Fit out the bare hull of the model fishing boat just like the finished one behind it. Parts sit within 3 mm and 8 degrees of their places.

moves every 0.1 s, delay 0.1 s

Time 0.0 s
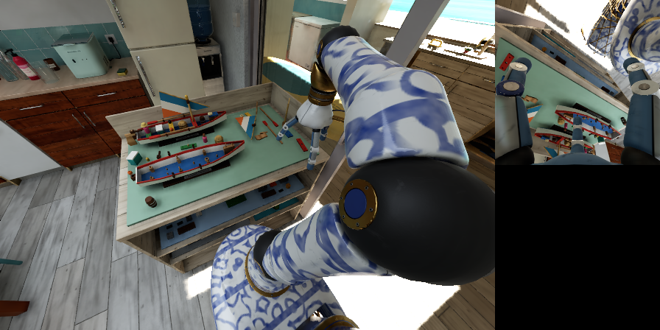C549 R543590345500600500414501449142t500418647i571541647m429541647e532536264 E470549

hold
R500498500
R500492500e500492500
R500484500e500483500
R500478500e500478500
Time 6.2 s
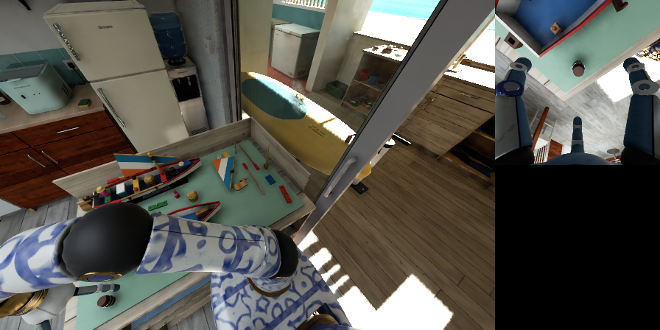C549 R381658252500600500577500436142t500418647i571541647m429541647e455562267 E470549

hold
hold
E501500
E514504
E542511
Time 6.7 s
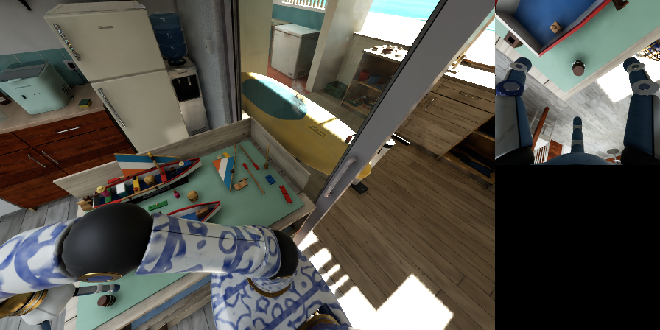C549 R381658252500600500576500436142t500418647i571541647m429541647e455562267 E470549

E574519
E596525
E598525
E579520
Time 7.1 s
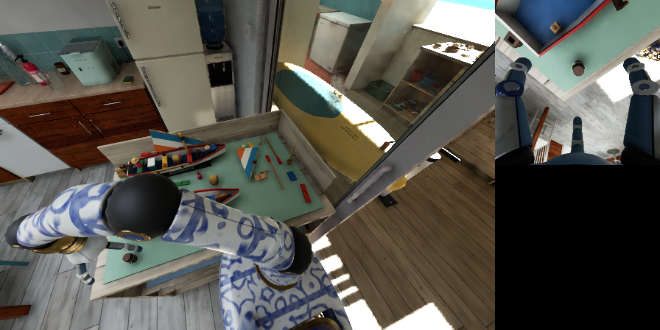C553 R390656281500600500559500419142t500418647i571541647m429541647e465560277 E484553

hold
hold
hold
hold
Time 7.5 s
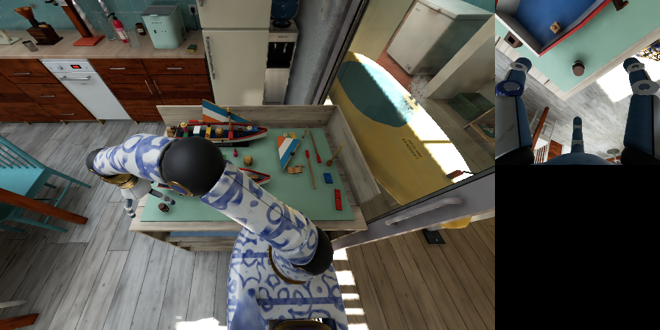C557 R407655309500600500535500406142t500418647i571541647m429541647e478559285 E499557

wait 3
Rt500504500i496498500m504498500
Rt500510500i492495500m509495500
Rt500512500i490494500m510494500
Rt500510500i491495500m509495500
Rt500507500i491495500m509495500
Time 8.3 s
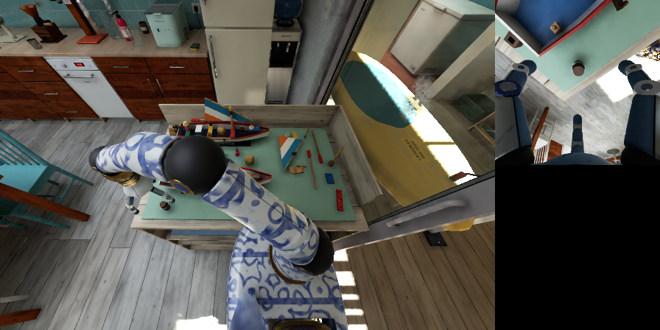C557 R408655310500600500534500406129t500427647i563536647m437536647e479559286 E500557

Rt500506500i491495500m509495500
Rt500505500i491495500m509495500
Rt500506500i491495500m509495500
Rt500507500i491495500m509494500
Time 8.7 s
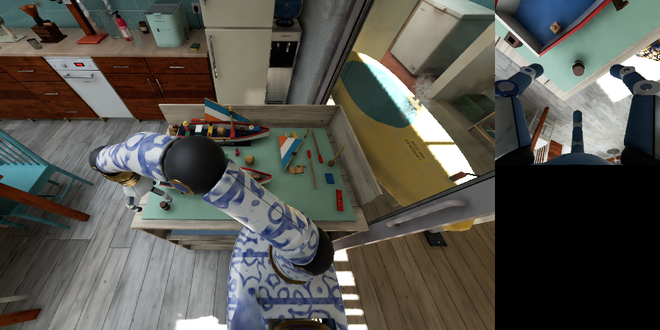C557 R408655310500600500534500406108t500436647i553530647m448530647e479559286 E500557

Rt500508500i490495500m509494500
Rt500508500i490494500m510494500
Rt500508500i490494500m510494500
Rt500508500i490494500m510494500
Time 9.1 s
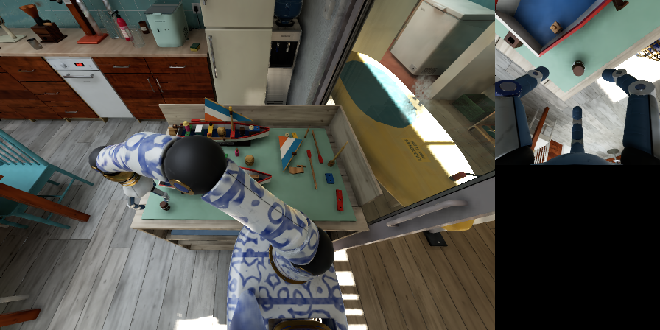C557 R408655310500600500534500406088t500444647i543525647m457525647e479559286 E500557

Rt500508500i489494500m511494500
Rt500510500i491495500m506497500
Rt500512500i495497500m505497500
Rt500512500i497498500m504498500
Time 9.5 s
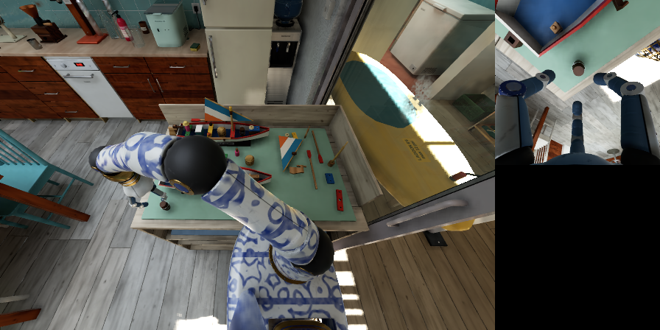C557 R408655310500600500534500406061t500455647i530518647m469517647e479559286 E500557

Rt500503499i495497498m506497498
Rt500514496i481489492m520489492
Rt500504500i500499500m501500500
Rt500510498i492495497m508495497
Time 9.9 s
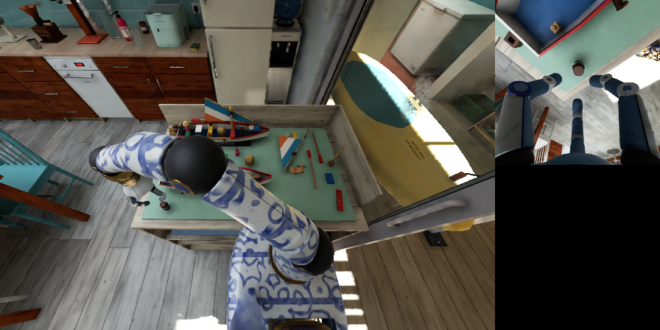C557 R408655310500600500534500406042t500466646i523513645m477513645e479559286 E500557

Rt500498502i510506504m490505504
Rt500498501m493504502
hold
hold
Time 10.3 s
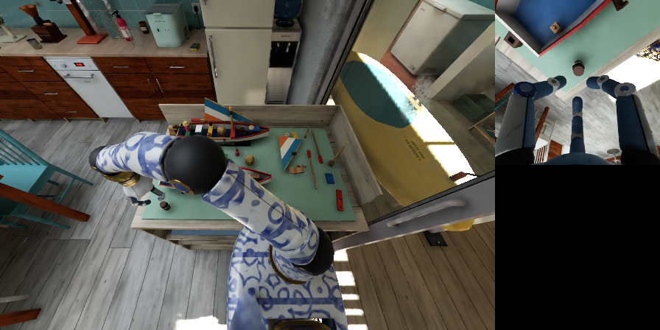C557 R408655310500600500534500406040t500471646i524514646m477513646e479559286 E500557

hold
hold
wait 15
R501505501
R501520501
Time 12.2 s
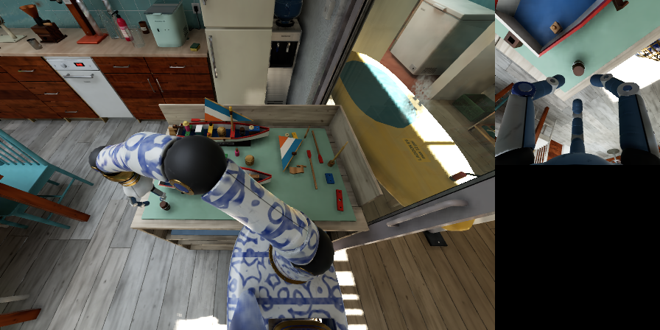C557 R408655310500600500534500406046t500469647i527516647m473515646e479559286 E500557

R501531502
R501530501
R501521500501500500500
R501510500
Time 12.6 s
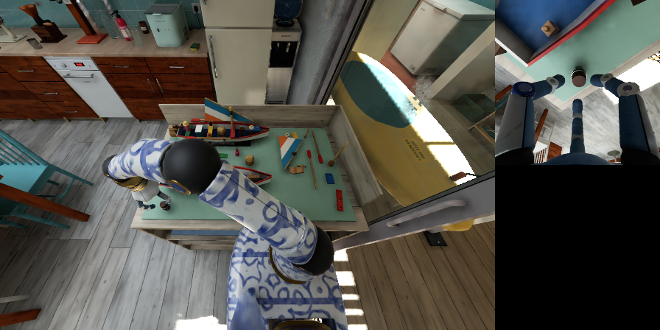C557 R408667310500600500534500406046t500469647i527516647m473515646e476563287 E500557

R500503500
hold
hold
hold
R500509498i499499500
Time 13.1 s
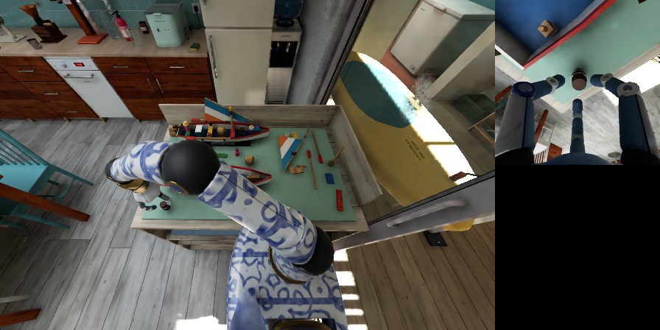C557 R408668310500600501534501406046t500469647i527516647m473515646e475564288 E500557

R500518496499499500500t500504499i494497498m505497499
R499523497t500502500i497498500m502499500
R500521499t500502499i497498499m503498499
R500513500t500505499i494496498m506497498
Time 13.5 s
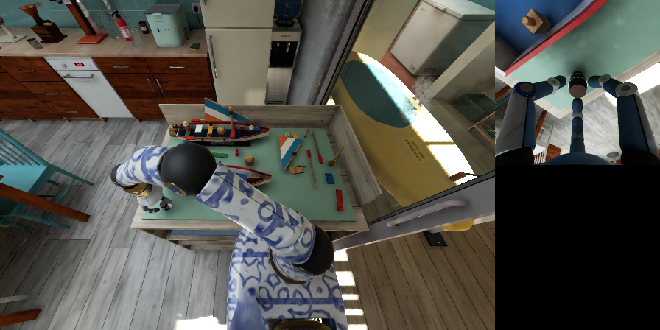C557 R408676309500600500535500406040t500472646i524514646m476514646e473567288 E500557

Rt500501500i501500500m500500501
Rm499501501
Rt500498501
Rt500501501i499500501m502499501
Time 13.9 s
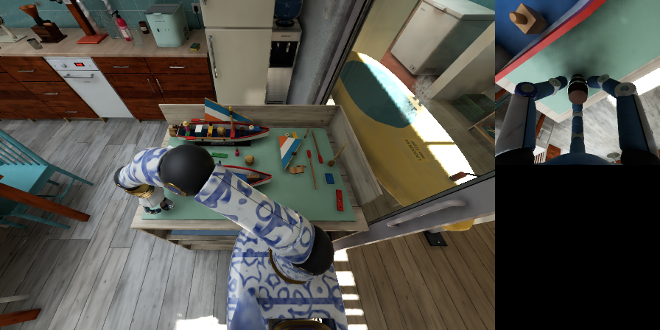C557 R408678309500600500535500406037t500473646i523513646m477514646e472569289 E500557

Rt500504500i496498500m504498500
Rt500505500i496498500m504497500
Rt500505500i496498500m505497500
Rt500505500i496498500m505497500
Rt500502500i499499500m505497500
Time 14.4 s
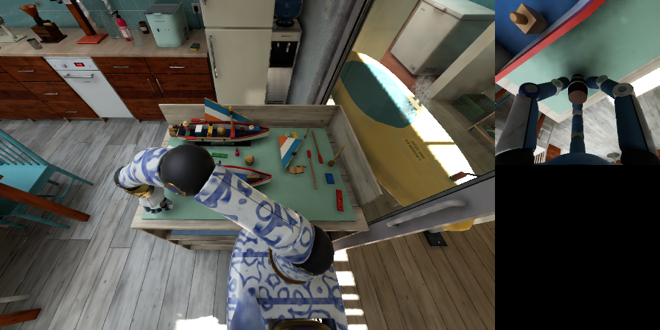C557 R408678309500600500535500406030t500477647i520512647m480511647e472568289 E500557

Rt500502499i497498499m503498498
Rt500505497i493496496m507496496
Rt500509496i488494494m510494494
Rt500509496m511494494
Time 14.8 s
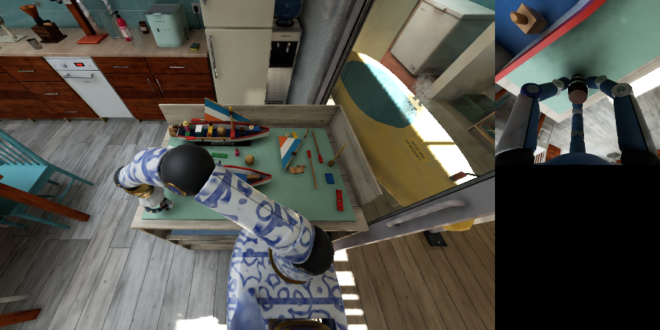C557 R408678309500600500535500406027t500478647i520511647m482510647e472568289 E500557

hold
hold
R501491500
R502480500
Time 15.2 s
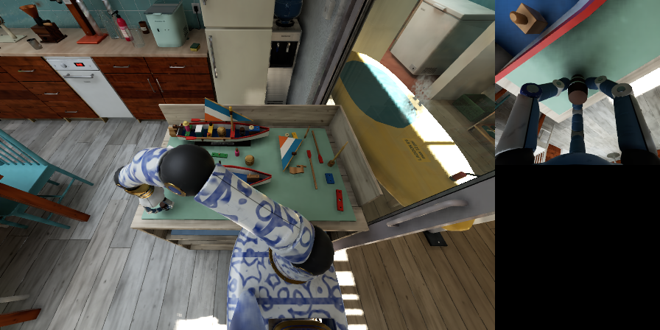C557 R408678309500600500535500406026t500479646i519511646m483510646e472568289 E500557

R507467502
R513458505500501500500e518475493
R523457508500503499500
R531461511500505499500
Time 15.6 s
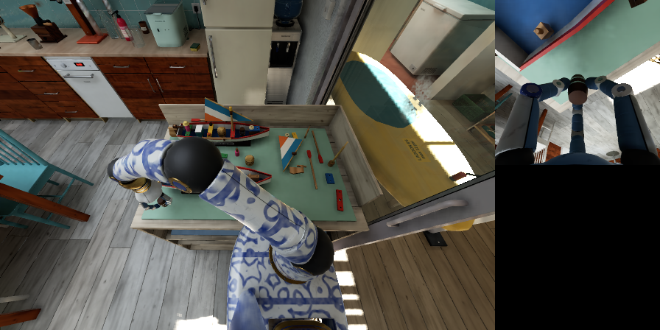C557 R411665310500600500535500406026t500479646i519511646m483510646e478561287 E500557

R541468516500507500500
R549475518500509500500
R556483520500512499500
R560489522499513499500
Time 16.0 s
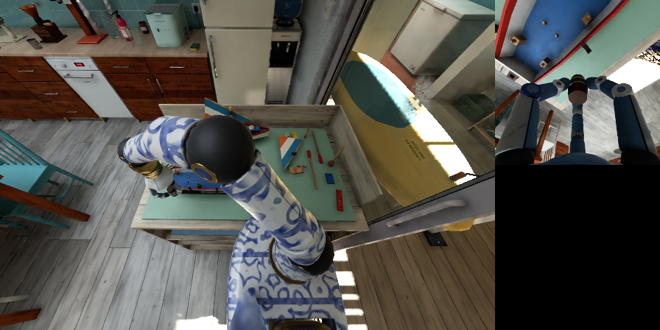C557 R424652315499600500527501404026t500479646i519511646m483510646e492548286 E500557

R563494524499514499500
R564498524500515499500
R564501523500514499500
R564504523500513499500e523491496
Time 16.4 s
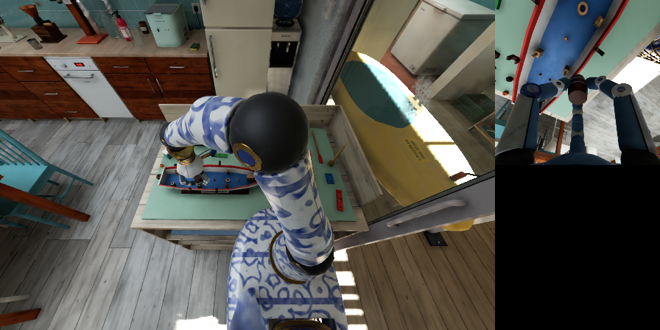C557 R453648326499600500505500400026t500479646i519511646m483510646e507540285 E500557

R561509523500512499500
R556515521500511499500
R545522517500508499500
R533527513500505499500
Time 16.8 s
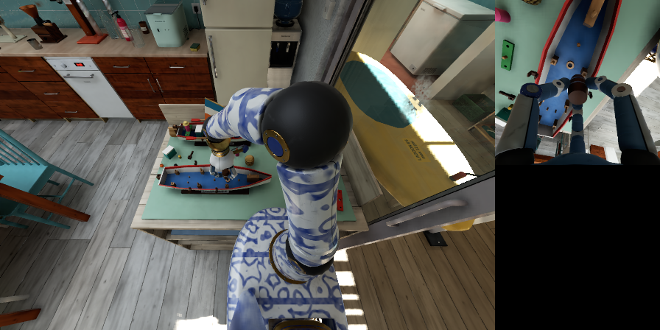C557 R479652336500600500487500401026t500479646i519511646m483510646e516537285 E500557

R518525507
R507520503
R502510501
R501503500
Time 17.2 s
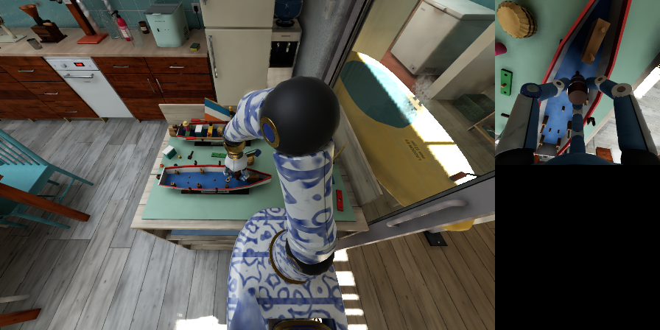C557 R488662340500600500483500401026t500479646i519511646m483510646e515539291 E500557

hold
hold
hold
R500500500
R500501500501501500500i490493496m510494496
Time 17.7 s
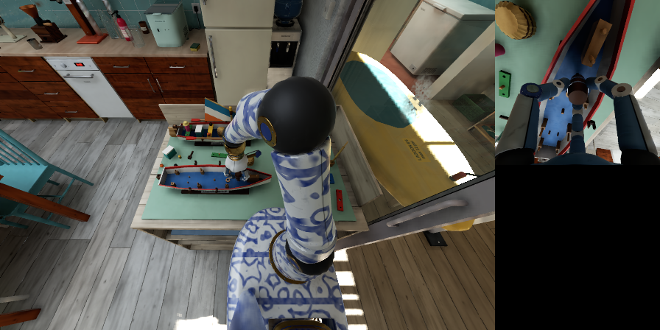C557 R488663340500600500483500401026t500479646i519511646m483510646e515540291 E500557

R499503500
R500504500500501500500
R500504500
R500504500
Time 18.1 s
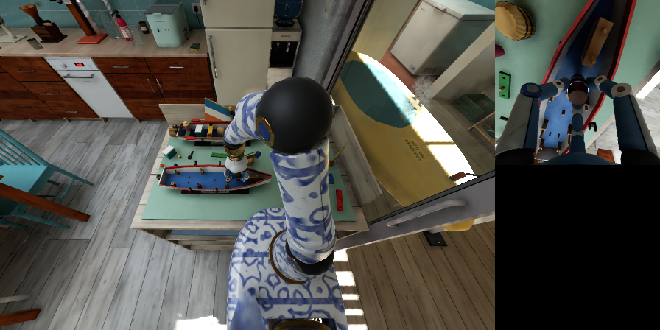C557 R488664340500600501482501402026t500479646i519511646m483510646e514540292 E500557

R500505500
R500505500
R500504500
R500504500
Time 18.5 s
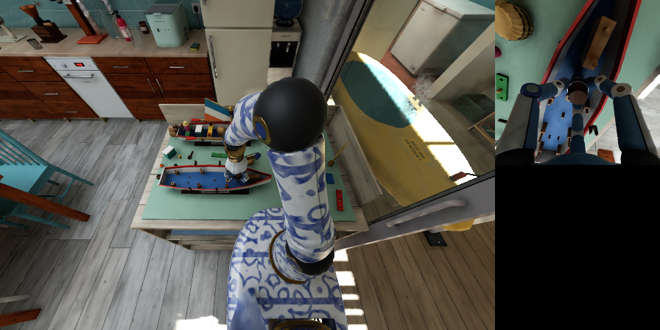C557 R488666340501600501482501402026t500479646i519510646m483510647e513541293 E500557

R500505500
R500505500
R500505500i489494495m510493495
R500505500
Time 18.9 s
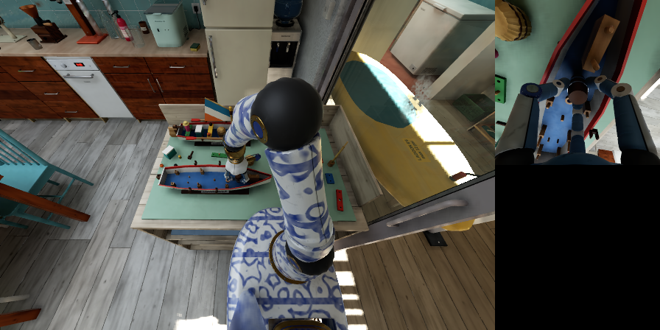C557 R488668340501600501482501402026t500479646i519510646m483510647e512541294 E500557

hold
R500499500
hold
R500500500
hold
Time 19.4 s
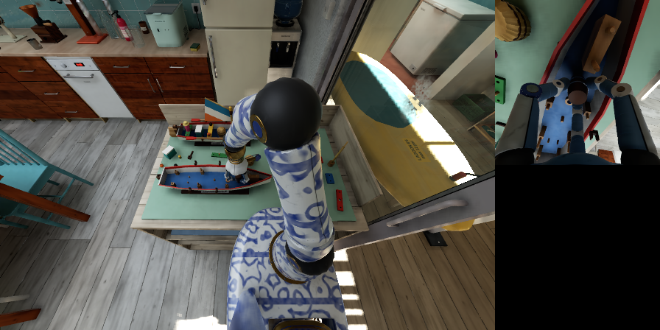C557 R488669340501600501482501402026t500479646i519510646m483510646e512542295 E500557

hold
hold
Rt500506498i493496497m506496497
Rt500501499i498499499m502499499
Rt500499500i501500500m499500500
Rt500499500i501501500m499501500
Rt500498500i502501500m498501500
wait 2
Rm498501500
Rt500499500
Ri500501500m498501500
Rm499501500
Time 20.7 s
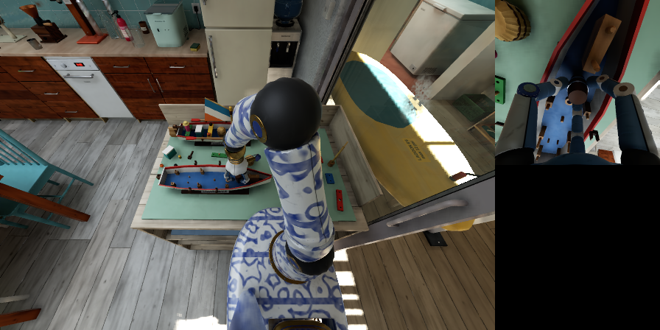C557 R488669340500600501482501402034t500475646i522512646m478512647e512542295 E500557

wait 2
R500490500
R501479500
R504468502
R509463506500503500500
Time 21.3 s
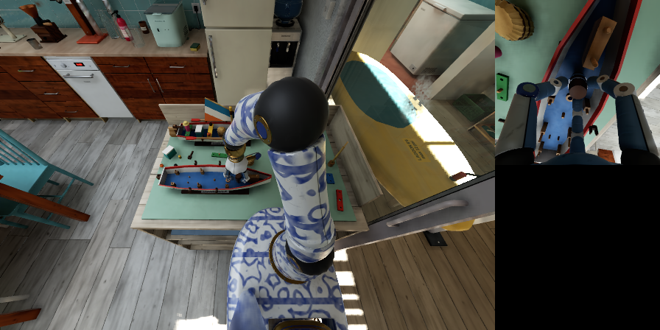C557 R488665340500600501482501402034t500475646i522513646m478513647e514540292 E500557

R518469511499516502500
R527480515498529505500
R531490518497540507500
R531496518497546508500
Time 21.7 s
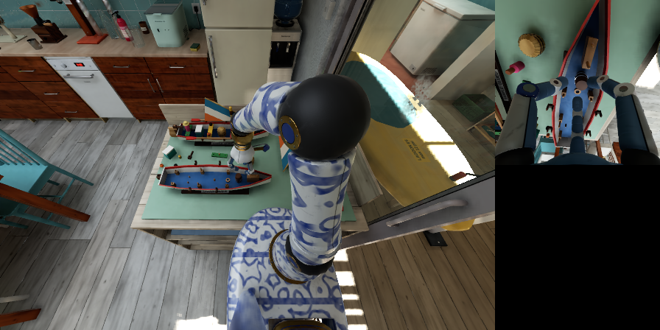C557 R495652344497600500460499408034t500475646i522513646m478513647e522536287 E500557

R529499517495548508500
R527501516493548508500
R526503516492548508500e502504513
R525504515491547508500
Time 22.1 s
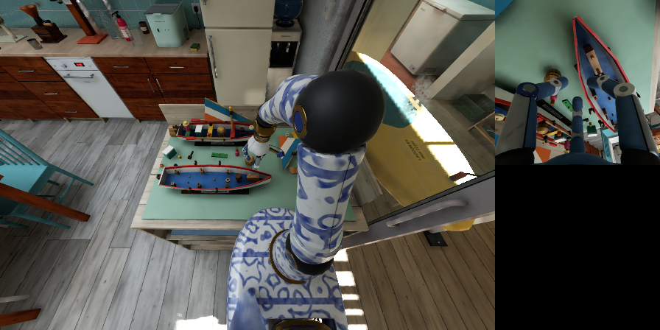C557 R507651351485599499412486456034t500475646i522513646m478513647e526537290 E500557

R523504513489546508500
R522504513487546507500
R522504513486546507500
R522505513485546508500
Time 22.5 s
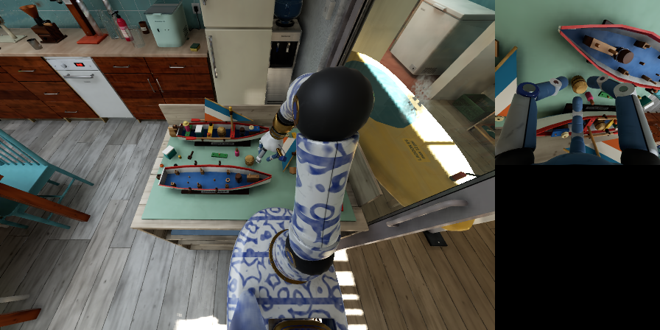C557 R517653358473596498407474526034t500475646i522513646m478513647e527539297 E500557

R522505513483545508500e502512522
R522505512482545508500e501514523
R521505512481544507500
R522505512479544507500
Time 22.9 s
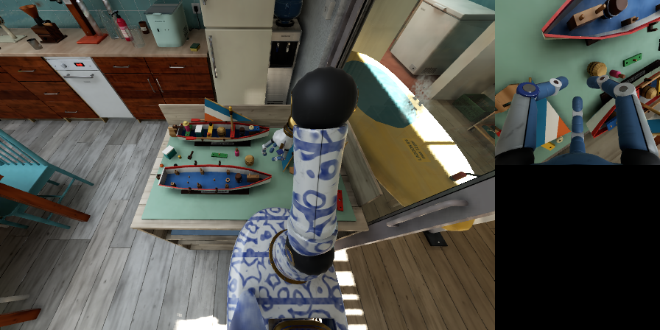C557 R526655363461592498449480583034t500475646i522513646m478513647e528544306 E500557

R522506513477543507500
R522506513476542507500
R523505514476541507500
R524505514475541507500
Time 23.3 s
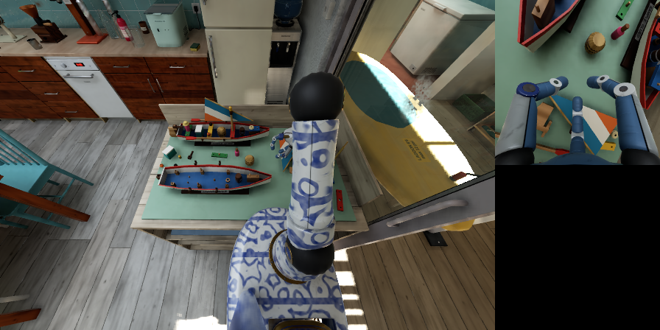C557 R535657368450587497510510599034t500475646i522513646m478513647e531552317 E500557

R525506514473540507500e513526526
R526507514471540507500e515529526
R527507515470539507500e520531524
R529507516470537507500e524533521
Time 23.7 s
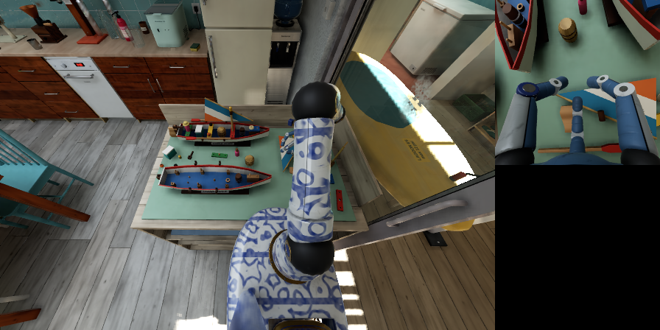C557 R546660375440580496559547565034t500475646i522513646m478513647e537563328 E500557

R528509516473532506500e525533519
R525511515477527505500e524531515
R518513511484518504500
R511513506490510502500
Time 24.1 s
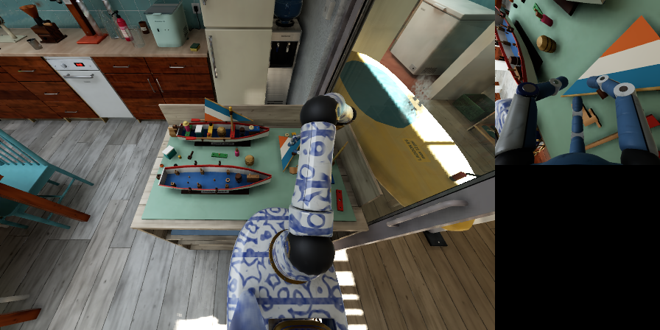C557 R557663381432573496572568508034t500475646i522513646m478513647e547577336 E500557

R505508503496505501500
hold
hold
hold
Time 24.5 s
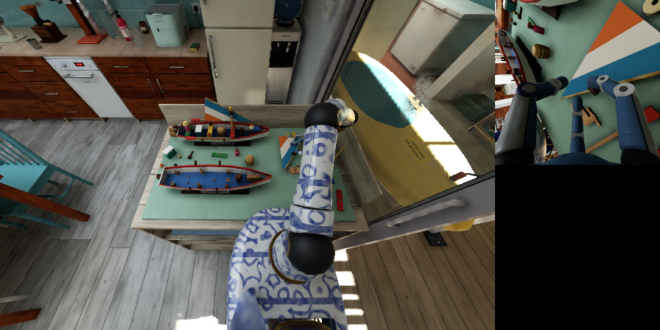C557 R560667383429571497571570495034t500475646i522513646m478513647e551582338 E500557

hold
R504506497501500500500m501500500
R507512496502501500500t500503499i495497498m505497498
R506515496t500502500i499499500m502499500
